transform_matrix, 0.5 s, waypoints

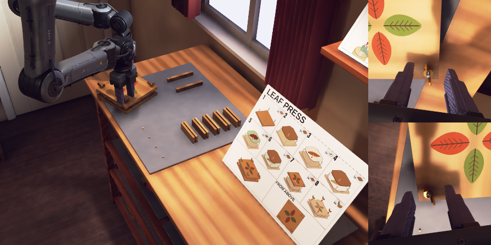R 254 -84 76, -1 0 -100, 87 50 0, 45. L 318 97 77, 1 0 -100, -23 97 0, 46. Base. Camera -77 -1310 1024, 32 69 -65, 91 -42 1
right matrix: -0.500 0.866 -0.005 0.254 0.866 0.500 0.001 -0.084 0.004 -0.004 -1.000 0.076; gripper: 0.045
left matrix: -0.973 -0.233 0.005 0.318 -0.233 0.973 -0.003 0.097 -0.004 -0.004 -1.000 0.077; gripper: 0.046
base: 0.000 0.000 0.000

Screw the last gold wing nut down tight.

right matrix: -0.873 0.488 -0.004 0.275 0.488 0.873 0.000 -0.094 0.003 -0.002 -1.000 0.098
left matrix: -0.841 -0.540 0.008 0.298 -0.541 0.841 -0.003 0.107 -0.005 -0.007 -1.000 0.100
